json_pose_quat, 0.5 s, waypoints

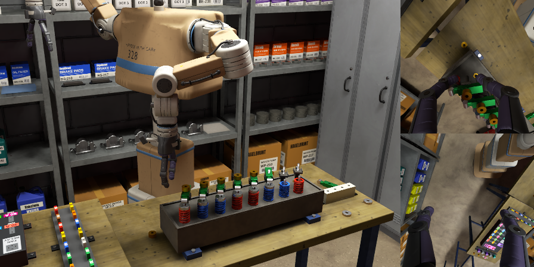R 312 -355 1334, 0 0 -100, 0 100 0, 126, tips 0 -74 146, 0 74 147. L 359 359 1009, 0 1 -100, -90 -45 0, 35, tips 0 26 146, 0 -25 146. Base. Camera 1167 1137 1582, -73 -59 -35, -63 78 0
{"right": {"position": [0.312, -0.355, 1.334], "rotation": [0.001, 0.000, -1.000, 0.001], "gripper": 0.126, "thumb": [0.000, -0.074, 0.146], "index": [0.000, 0.074, 0.147]}, "left": {"position": [0.359, 0.359, 1.009], "rotation": [0.001, -0.850, 0.527, 0.003], "gripper": 0.035, "thumb": [0.000, 0.026, 0.146], "index": [0.000, -0.025, 0.146]}, "base": [0.000, 0.000, 0.000]}

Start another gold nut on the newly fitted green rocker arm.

{"right": {"position": [0.312, -0.356, 1.334], "rotation": [0.001, 0.000, -1.000, 0.000]}, "left": {"position": [0.393, 0.312, 0.954], "rotation": [0.001, -0.906, 0.423, -0.002]}}
